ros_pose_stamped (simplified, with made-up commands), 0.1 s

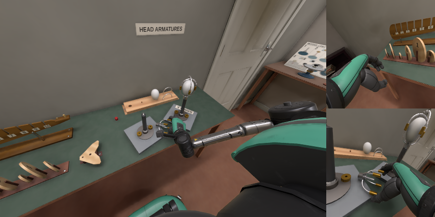R 429 -260 46, 50 5 -87, 70 -62 36, 80, tips 14 -1 125, 24 98 125, 6 90 126, -10 41 57, -21 41 52. L 280 577 102, 40 -3 -92, -67 -69 -27, 35, tips 15 -22 124, 24 -72 125, 6 -72 126, -10 -40 66, -22 -39 60. Base. Head -27 38. Camera 128 -39 547, 62 -36 -69, -45 -89 5
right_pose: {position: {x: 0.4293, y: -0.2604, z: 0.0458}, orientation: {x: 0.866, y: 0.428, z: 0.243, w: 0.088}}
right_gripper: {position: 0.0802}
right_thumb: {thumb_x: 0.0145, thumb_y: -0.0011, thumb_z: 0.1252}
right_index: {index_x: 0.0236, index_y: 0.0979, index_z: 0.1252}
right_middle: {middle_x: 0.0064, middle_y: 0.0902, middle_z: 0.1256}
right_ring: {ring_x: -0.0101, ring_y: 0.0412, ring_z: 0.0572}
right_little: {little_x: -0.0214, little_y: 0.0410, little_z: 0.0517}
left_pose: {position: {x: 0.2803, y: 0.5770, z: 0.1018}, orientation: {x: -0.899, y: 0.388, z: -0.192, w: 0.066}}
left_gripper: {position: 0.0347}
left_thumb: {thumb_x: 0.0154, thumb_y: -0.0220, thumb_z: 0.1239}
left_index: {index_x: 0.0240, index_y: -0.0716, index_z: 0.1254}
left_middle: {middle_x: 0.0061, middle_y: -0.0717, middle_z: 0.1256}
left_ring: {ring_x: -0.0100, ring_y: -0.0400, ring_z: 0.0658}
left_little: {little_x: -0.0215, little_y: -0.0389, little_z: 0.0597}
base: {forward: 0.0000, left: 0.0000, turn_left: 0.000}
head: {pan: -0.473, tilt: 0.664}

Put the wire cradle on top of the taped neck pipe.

right_pose: {position: {x: 0.4296, y: -0.2599, z: 0.0564}, orientation: {x: 0.860, y: 0.445, z: 0.229, w: 0.101}}
right_gripper: {position: 0.0652}
right_thumb: {thumb_x: 0.0157, thumb_y: 0.0092, thumb_z: 0.1268}
right_index: {index_x: 0.0228, index_y: 0.0889, index_z: 0.1265}
right_middle: {middle_x: 0.0065, middle_y: 0.0908, middle_z: 0.1256}
right_ring: {ring_x: -0.0105, ring_y: 0.0415, ring_z: 0.0569}
right_little: {little_x: -0.0214, little_y: 0.0420, little_z: 0.0507}
left_gripper: {position: 0.0345}
left_thumb: {thumb_x: 0.0154, thumb_y: -0.0216, thumb_z: 0.1240}
left_index: {index_x: 0.0240, index_y: -0.0717, index_z: 0.1253}
left_ring: {ring_x: -0.0099, ring_y: -0.0401, ring_z: 0.0658}
left_little: {little_x: -0.0210, little_y: -0.0389, little_z: 0.0592}
base: {forward: 0.0000, left: -0.0001, turn_left: 0.000}
